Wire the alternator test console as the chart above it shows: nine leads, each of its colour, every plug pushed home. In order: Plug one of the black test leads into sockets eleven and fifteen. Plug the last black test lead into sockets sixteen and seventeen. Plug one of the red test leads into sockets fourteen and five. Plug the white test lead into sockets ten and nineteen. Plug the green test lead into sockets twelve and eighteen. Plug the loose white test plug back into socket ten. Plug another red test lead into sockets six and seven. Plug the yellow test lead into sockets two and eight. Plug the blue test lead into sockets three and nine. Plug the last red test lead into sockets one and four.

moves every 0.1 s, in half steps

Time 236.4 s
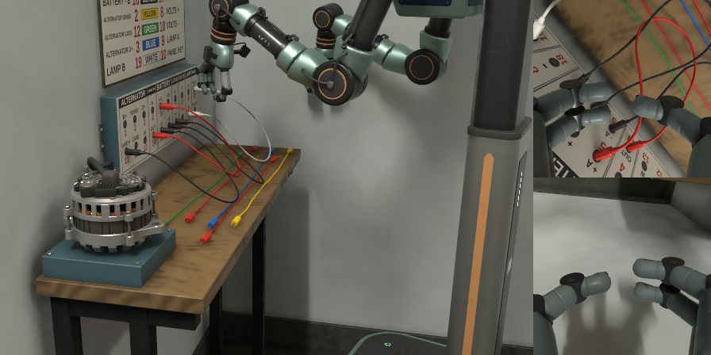C517 R544586740497598519400496506018t500482630i512517631m488517630e611558693 L469573646481595524554531422017t500518629i512483630m488483630e543554598

B499510518
B496521535
B494530551
B492537562
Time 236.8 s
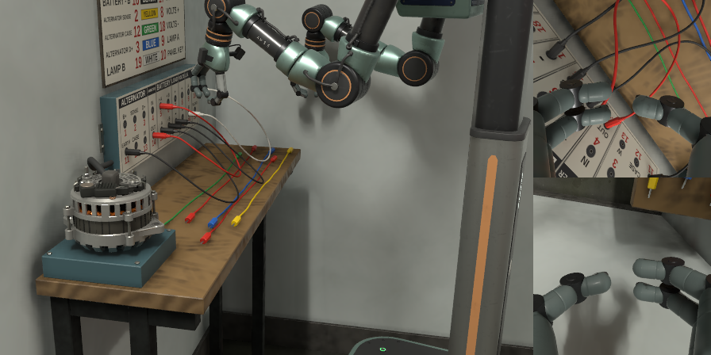C517 R532587728495598518400496497018t500482630i512517631m488517630e602558686 L466572627478595522561531427017t500518629i512483630m488483630e543554584

B492538564
B492535560
B494528550
B496519534
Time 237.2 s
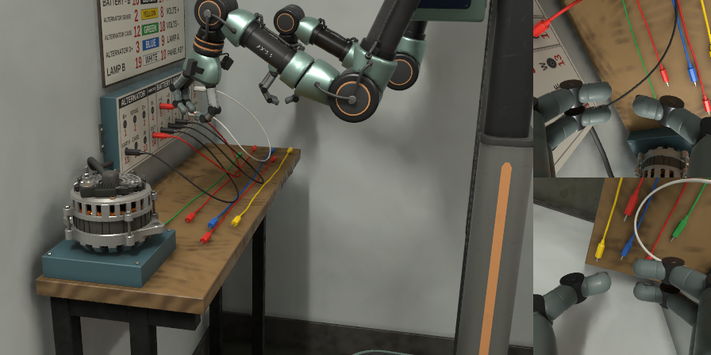C517 R511586695493598518402497480018t500482630i512517631m488517630e588558669 L464573585475595519573531439017t500518629i512483630m488483630e547554559

B499508515
hold
hold
hold
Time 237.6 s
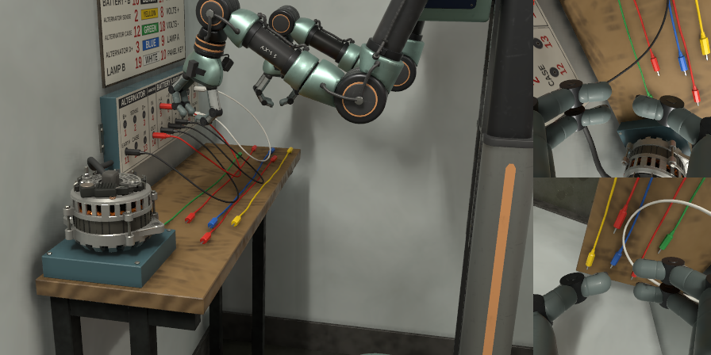C517 R509587693492598517403496477018t500482630i512517631m488517630e586558667 L464573581474595518574531441017t500518629i512483630m488483630e548554556

hold
hold
hold
hold
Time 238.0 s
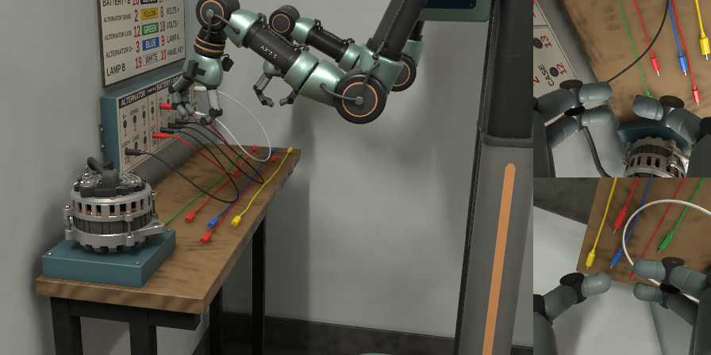C517 R509586692492598517403496477018t500482630i512517631m488517630e586558666 L464573580474595518574531441017t500518629i512483630m488483630e548554555

L501498502
hold
hold
R492512489501506502500 L497516485498492497500
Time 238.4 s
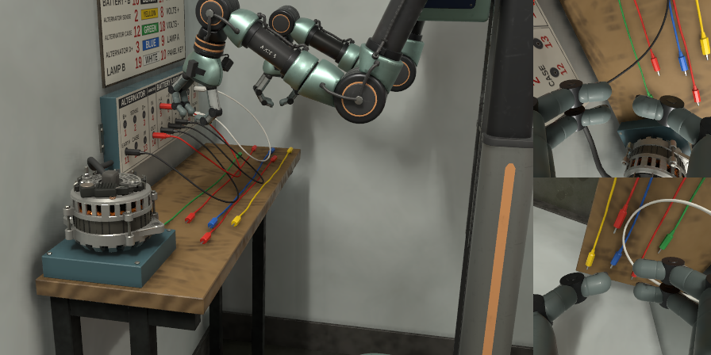C517 R509586692492598517403496477018t500482630i512517631m488517630e586558666 L464573580474595518574531441017t500518629i512483630m488483630e548554555

R481528481501514502500 L488538469494484495500
R468540484501520502500 L478556457491478494500
R457548492501524502500 L472568448489472491500
R451548511498526501500 L471572447489470491500
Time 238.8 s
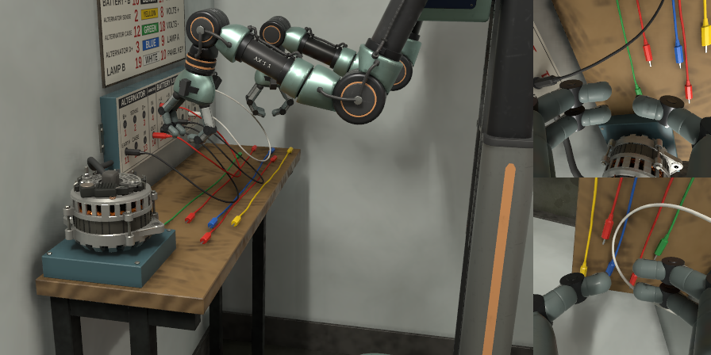C517 R504593690493598518401495488018t500482630i512517631m488517630e582557662 L461582573477597510582525449017t500518629i512483630m488483630e546554551

R446548527497528500500 L472576444486468491500
R444548538496528498500 L473576443486468491500
R447546536496528498500 L473574446489470491500
R454538531497524500500 L475568449490472493500
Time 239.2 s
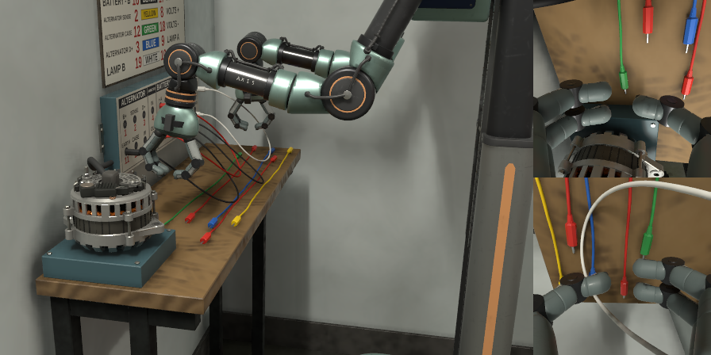C517 R491605696500599517401498511018t500482630i512517631m488517630e569552669 L454600560485599495595513470017t500518629i512483630m488483630e541551548

R462530525497520500500 L479558454490476493500
R474522519497514500500 L485544466491480494500
R483514515498510501500 L491528477493486498500
L496512488
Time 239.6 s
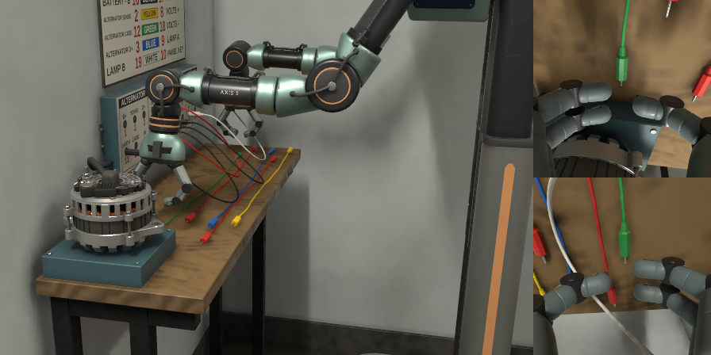C517 R485611700502599515402499522018t500482630i512517631m488517630e561548674 L450610553491599487598507483017t500518629i512483630m488483630e534548547

R500500503
hold
hold
L503500500
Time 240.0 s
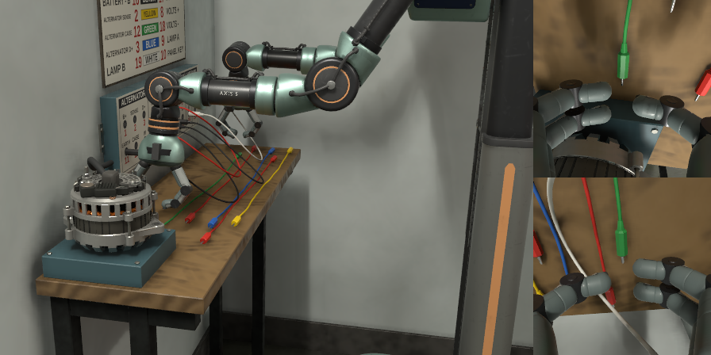C517 R484611701502599515403498523018t500482630i512517631m488517630e560547674 L450611551491599486598507484017t500518629i512483630m488483630e534548547

R500506497 L502508503
R500526493 L501528509
R499542488498500501500 L498542511
R497546490 L498546511502500499500
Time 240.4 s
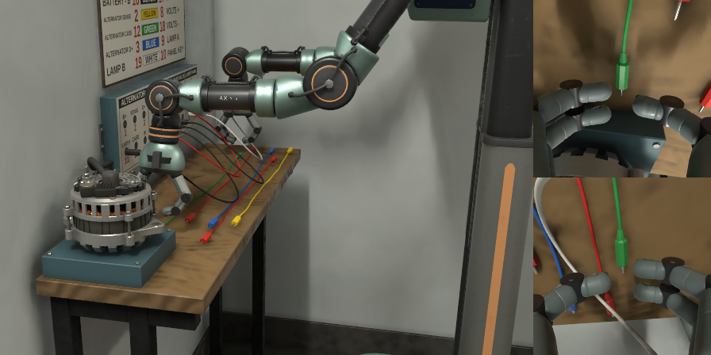C517 R483616699502599515403498523018t500482630i512517631m488517630e560547673 L450617553491599486599507484017t500518629i512483630m488483630e533547548

R499538491 L500538510
R501530494 L502532506
R502524496 L501524502
R502520499 L502520499
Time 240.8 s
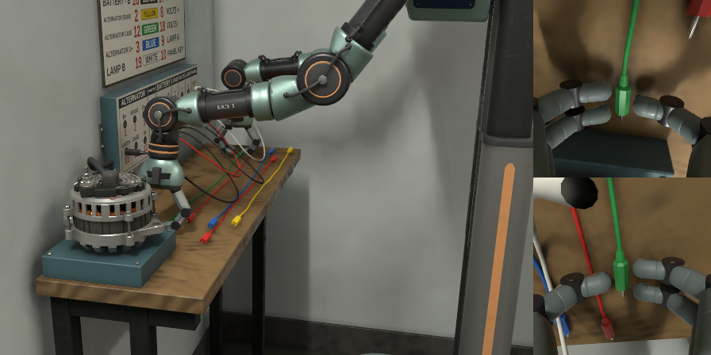C517 R483624698501599515403498523018t500482630i512517631m488517630e558546673 L449624554491599487599507484017t500518629i512483630m488483630e530545550

R502516499 L503516500
R503508500
Lt500501501i500499501
hold
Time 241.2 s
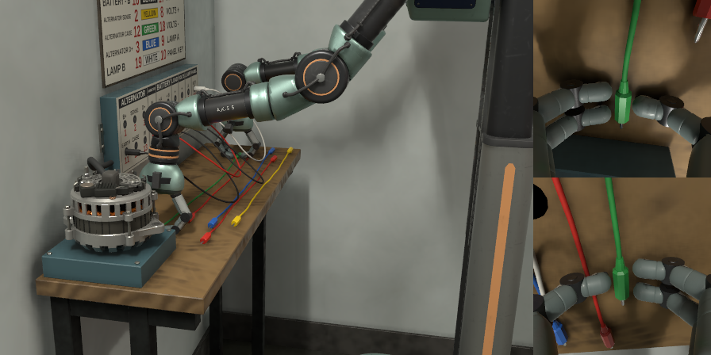C517 R483626698501599515403498523018t500482630i512517630m488517630e557545673 L449626554491599487599507484017t500517628i512484630m488483630e530544550

Rt500505500i500495500m500495500 Lt500496501i500504501m500505500
hold
Rt500505500i500495500m500495500 Lt500496501i500504501
Rt500499500i500498501m500495500 Lt500502500i500504500m500505500
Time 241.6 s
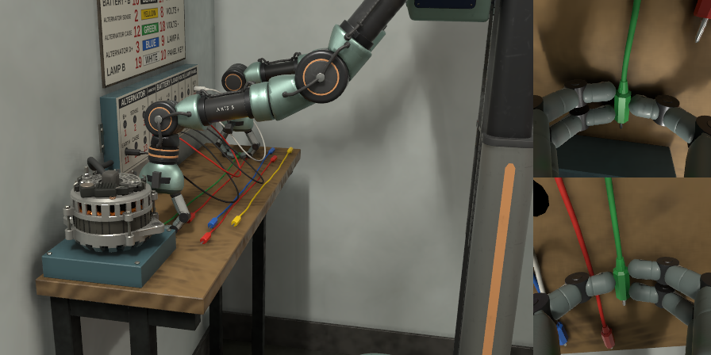C517 R483626698501599514403498523010t500486630i512513630m488513631e557545673 L449626554491599487599507484011t500514629i512486630m488487631e529544550

Rt500501498i500499499m500498499 Lt500500499i500501500m500501500
Rt500505496i500496498m500496497 Lt500497498i500502499m500502498
Rt500509495i500494497m500494496 Lt500493497i500503498m500504497
Rt500508496 L506502498t500493497i500504498
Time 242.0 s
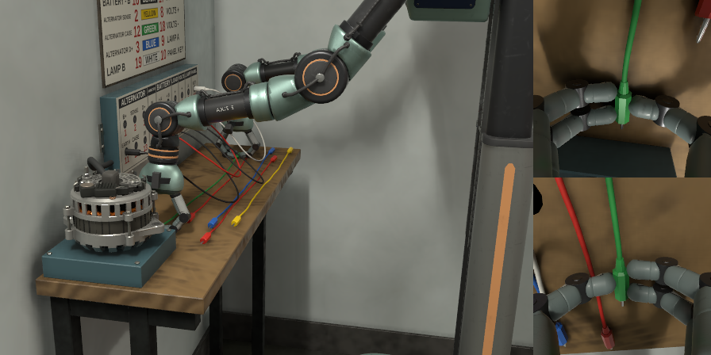C517 R483626698501599515403498523008t500486628i512512630m488512630e557545673 L449626554491599487599507484009t500514628i512488629m488488630e529544550

R502498499 Li500505498m500505498
hold
hold
Lm500506498
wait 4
R500500500
hold
hold
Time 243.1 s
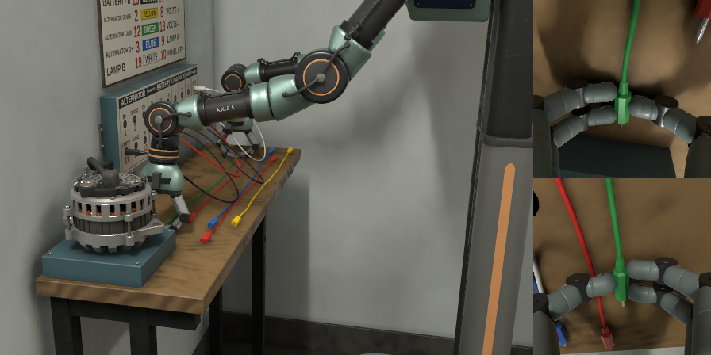C517 R483626698501599515403498523008t500487629i512512629m488512630e557545673 L449626554491599487599507484008t500513628i512488629m488488630e530545550

R504486505494500502500 L505488506
R507472512488500504500t500511494i500491496m500491496 L508476514t500490495i500509497m500509495
R512472531479500505500t500516490i500487493m500487493 L512476531t500485491i500513494m500513492
R517482544470498507500 L519484546
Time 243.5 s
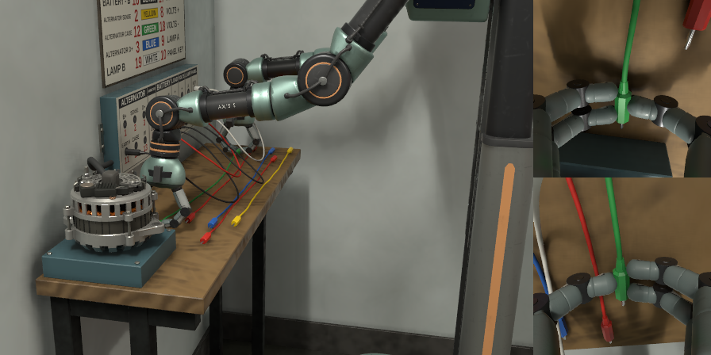C517 R484622701499600507403498523007t500488628i512512630m488511630e560546677 L450623557491599487599507484007t500513628i512488630m488489630e532546552

R519486553466498508500i500486493m500486493 L518490556t500485490i500513492m500514492
R519488553464500509500 L518492556
R515488548467500509500m500486492 L518494551
R515488541470500507500 L517494544
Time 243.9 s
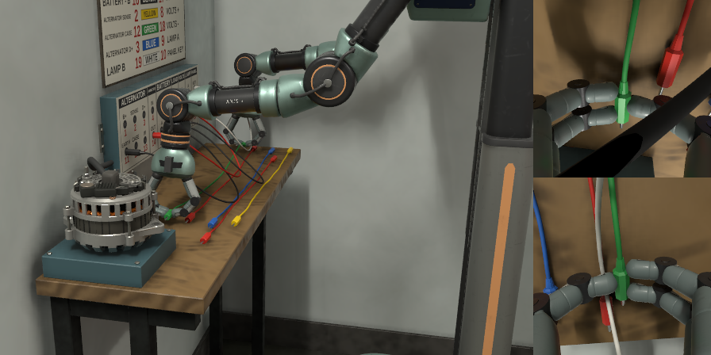C517 R487620711494598482403498523006t500488629i512511630m488511630e562543692 L453622569491599487599507484007t500512628i512489630m488489630e535547558

R512488531479500505500 L514494532
R509488519486498505500t500516489i500486492 L509492523
R504472505494492505500 L508484514502508499500
R500450493500484507500 L507474510500516497500
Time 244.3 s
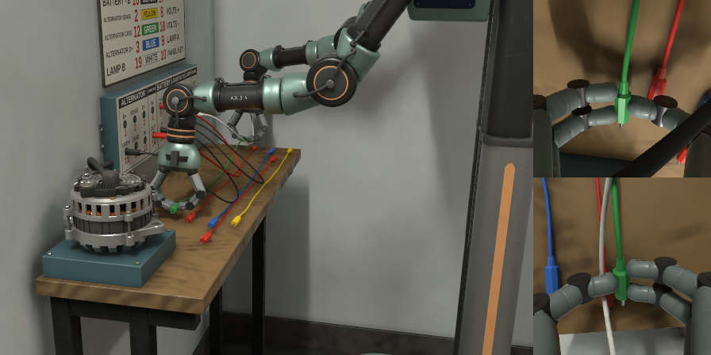C517 R488617715491595471402497521006t500488629i512511630m488511630e563540698 L455620575491599487598506482007t500512628i512489630m488489630e536547562

R499428486505476511500 L506462508502526496500
R497412482507470512500 L508452511501532494500
R496400481508468514500 L511446512501536494500
R495396479508466514500 L509444513501538494500
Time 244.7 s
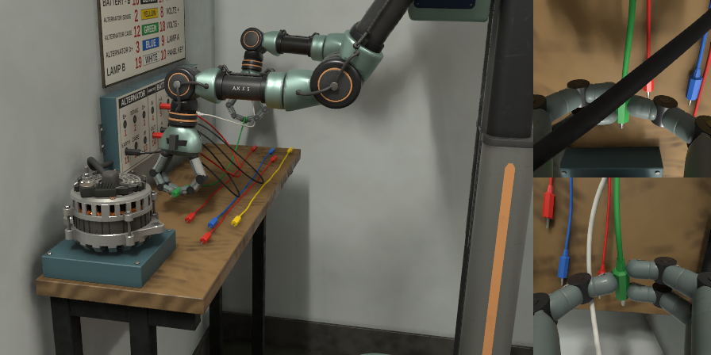C517 R487600712488596474401487500006t500488629i512511630m488511630e569543698 L457611577492599490592503462007t500512628i512489630m488489630e538548563

R494396482507464512500 L509444513501538494500
R494396482507464512500 L508442514501538494500
R493404480508466514500 L508444514500538493500
R494410478508466514500 L508444514500536493500
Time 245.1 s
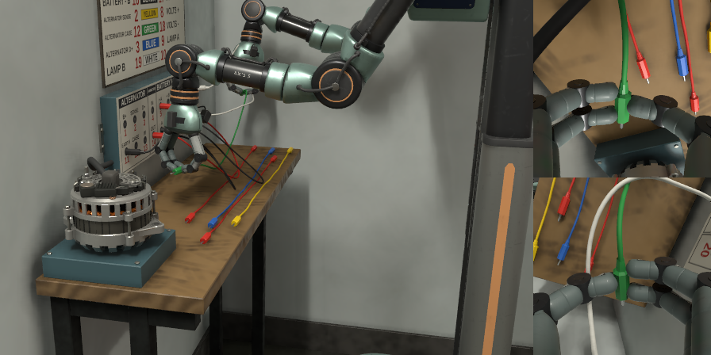C517 R485580708486596476406479474006t500488629i512511630m488511630e568543699 L458600580494600492578500438007t500512628i512489630m488489630e539548565

R491420474508464514500 L509444513501536494500
R489434471509464513500 L511446515500536497500
R487448465509464513500 L508452514500538497500
R485456462511464515500 L505460514500538497500
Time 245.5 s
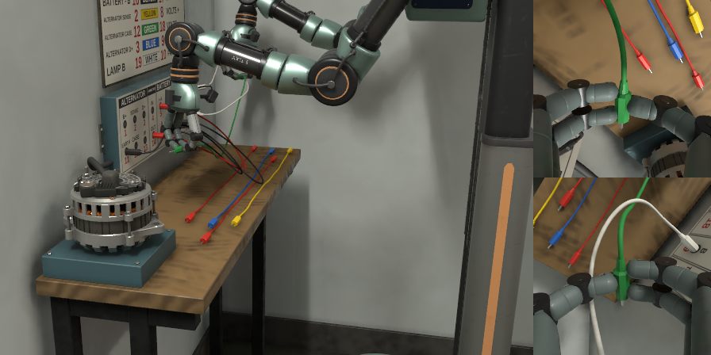C517 R482570703488597480416479449006t500488629i512511630m488511630e562542695 L459590584495600494559498419007t500512628i512489630m488489630e538547567

R483466456509464516500 L504468512500538497500
R481476450510462517500 L501472512502538499500
R479490444512462516500 L497482510501536502500
R474504437513462515500 L494490509502536503500
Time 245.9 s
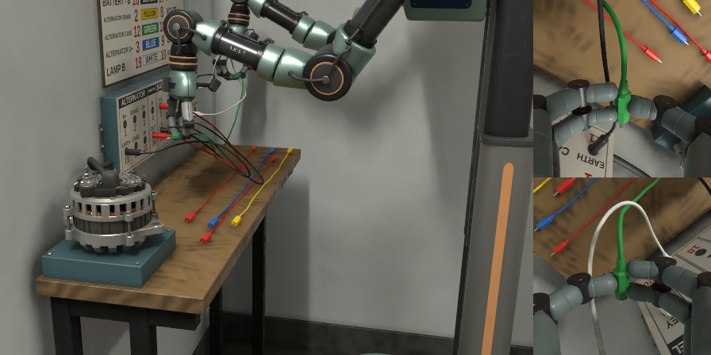C517 R479570697489598484429481432006t500487629i512511630m488510631e557542685 L458585588495600495538497407007t500512628i512489630m488489630e536545570

R471516430515460514500 L490498510502538503500
R470524425517458513500 L486502508502538503500
R469532421515458511500 L483508507504538505500
R469536416514456509500 L481510509503538508500
